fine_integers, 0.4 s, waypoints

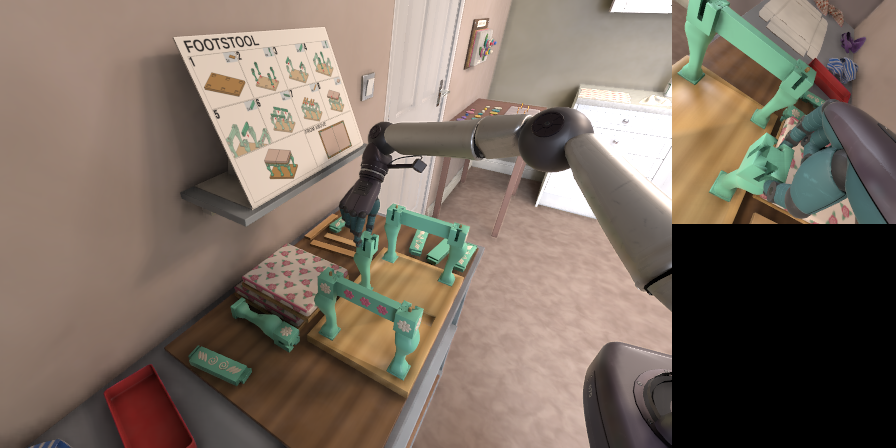R 555 -301 198, -4 5 -100, 20 98 4, 19, tips 15 24 124, 15 70 125, 6 45 63, -10 43 56, -22 42 51. Base. Camera 389 325 659, 30 -78 -55, -93 -36 1
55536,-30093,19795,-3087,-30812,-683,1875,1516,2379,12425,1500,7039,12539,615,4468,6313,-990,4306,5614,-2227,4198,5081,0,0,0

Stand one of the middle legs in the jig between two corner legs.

55508,-30084,19693,-3094,-30808,-685,2695,1500,1554,12433,1457,7787,12546,614,4419,6458,-1003,4244,5645,-2198,4201,5072,-5,-24,1
